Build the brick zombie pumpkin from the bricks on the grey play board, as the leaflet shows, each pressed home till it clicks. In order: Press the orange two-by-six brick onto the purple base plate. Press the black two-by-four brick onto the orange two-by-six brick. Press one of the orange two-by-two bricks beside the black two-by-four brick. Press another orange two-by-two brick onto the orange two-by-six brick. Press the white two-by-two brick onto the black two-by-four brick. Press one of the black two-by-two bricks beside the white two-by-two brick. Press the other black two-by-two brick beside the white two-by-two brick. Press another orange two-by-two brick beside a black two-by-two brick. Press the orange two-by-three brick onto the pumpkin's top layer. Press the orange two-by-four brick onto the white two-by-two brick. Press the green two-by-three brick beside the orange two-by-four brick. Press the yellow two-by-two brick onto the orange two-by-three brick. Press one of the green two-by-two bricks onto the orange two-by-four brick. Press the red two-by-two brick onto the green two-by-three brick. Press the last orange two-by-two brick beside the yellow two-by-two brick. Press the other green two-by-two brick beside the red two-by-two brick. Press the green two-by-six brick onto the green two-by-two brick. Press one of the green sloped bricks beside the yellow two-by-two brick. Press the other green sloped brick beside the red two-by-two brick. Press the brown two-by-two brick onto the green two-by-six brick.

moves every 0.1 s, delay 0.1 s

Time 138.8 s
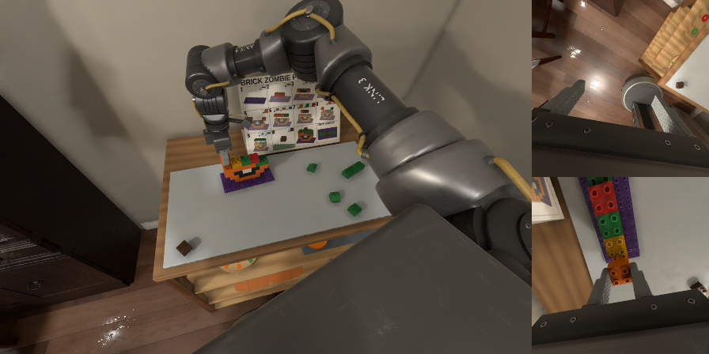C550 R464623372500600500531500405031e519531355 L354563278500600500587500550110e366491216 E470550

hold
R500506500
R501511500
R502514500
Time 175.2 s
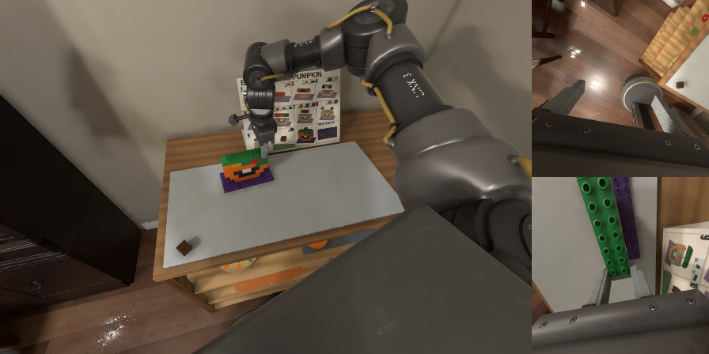C550 R495625382500600500469500595048e547532360 L354563278500600500587500550110e366491217 E470550

R500498500
R500492499
R498482498500499500500
R494466492500498500500
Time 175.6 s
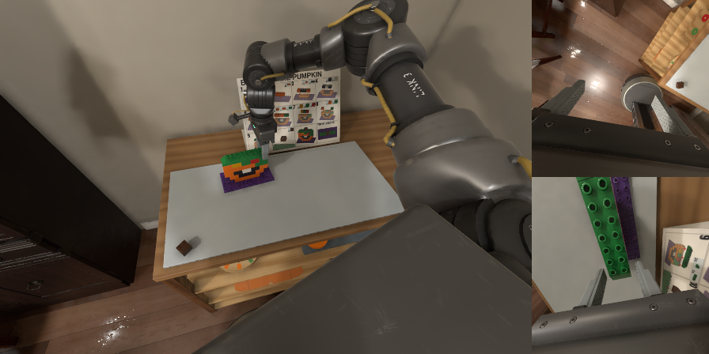C550 R495623382500600500469500595048e547530360 L354563278500600500587500550110e366491217 E470550

R487457483500496500500
R475469467500493500500
R466492454500490500500
R460511447500488500500
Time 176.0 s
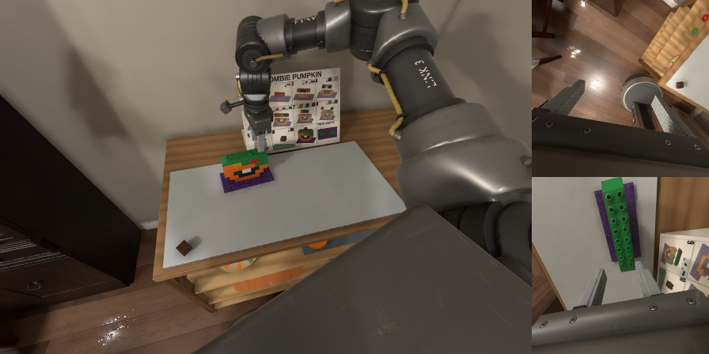C550 R488610374500600500463500593048e543523358 L354562278500600500587500550110e366491217 E470550

R460521447499488500500
R460525447499489500500
R461525447500489500500e453512492
R461523448500489500500e450511488
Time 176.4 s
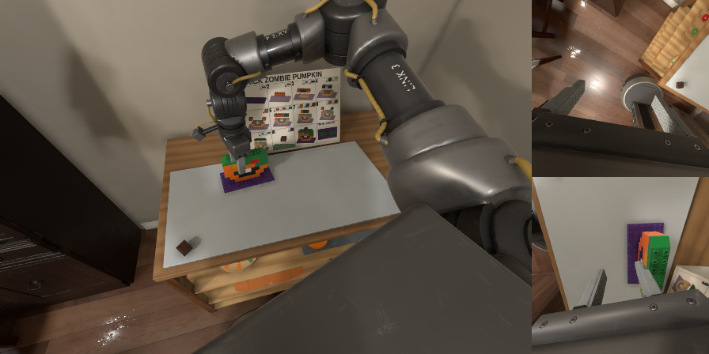C550 R470619350500600500447500585048e527527356 L354563277500600500587500550110e366491216 E470550

R460524447500488500500
R460524447499489500500
R461525447500489500500
R461524448500489501500
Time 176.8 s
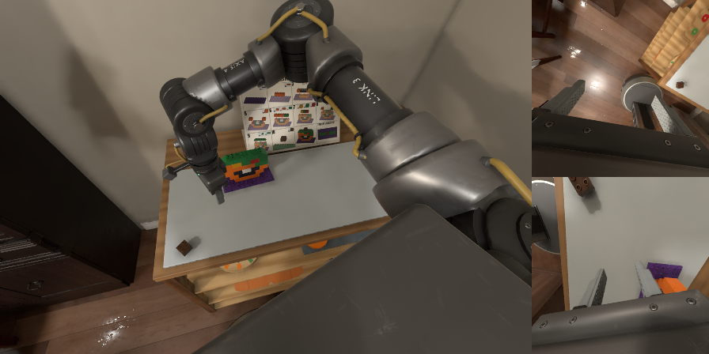C550 R457628332501600500436500577048e506533349 L354563278500600500587500550110e366491217 E470550

R462525448500488501500
R465524453500488501500
R470523460500489500500
R480519473500492500500
